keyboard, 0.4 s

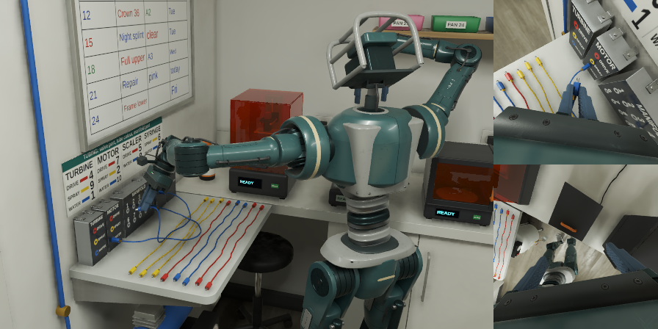R 461 345 1759, 0 100 0, 91 0 42, 110. L -313 625 1397, -45 86 -24, -47 0 88, 12. Base. Camera 773, 1 33 95, 100 -2 0

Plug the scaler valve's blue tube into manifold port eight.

L> d14 f33 w81 e24 x12
